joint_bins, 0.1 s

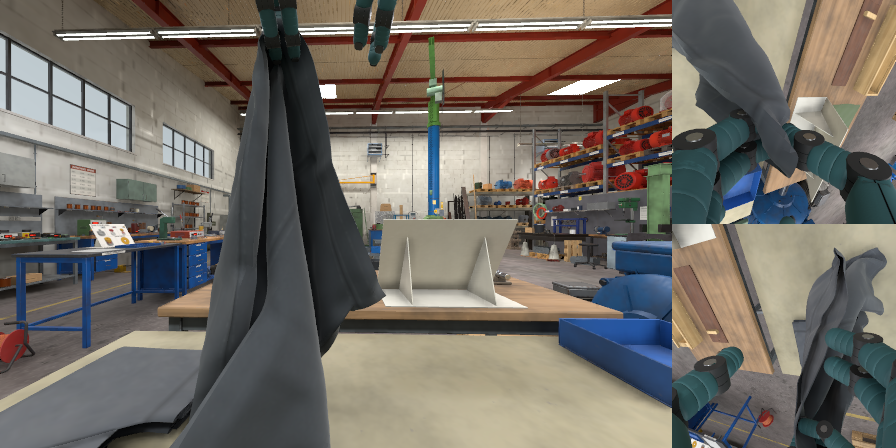R joints 122 45 -55 77 95 -104 -107, 494 -46 533, 41 16 -90, -90 20 -38, 59, tips 0 -39 145, 12 37 147, -12 38 146. L joints 122 49 -57 85 -91 102 73, 501 66 533, 54 -9 -84, 84 17 52, 0, tips 0 2 141, 12 -8 145, -12 -8 145. Torso joints 484. Base. Head 0 0. Camera 198 0 313, 100 0 0, 0 -100 0

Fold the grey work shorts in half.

128 130 131 124 130 128 125 120 128 128 128 128 128 128 128 128 128 129 129 128 129 126 127 127 1 128 128 128 128 128 128 128 128 128 128 128 128 128 128 128
